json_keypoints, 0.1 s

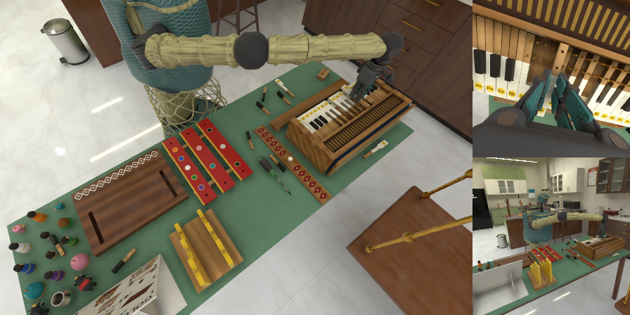R 931 107 150, -1 0 -100, -38 -92 0, 13. Base. Camera 873 -785 890, -27 41 -87, 85 53 -1
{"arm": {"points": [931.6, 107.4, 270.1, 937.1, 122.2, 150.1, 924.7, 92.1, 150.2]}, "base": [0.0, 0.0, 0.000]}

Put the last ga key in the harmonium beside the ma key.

{"arm": {"points": [932.0, 107.2, 264.4, 936.4, 119.3, 144.4, 926.2, 94.6, 144.5]}}
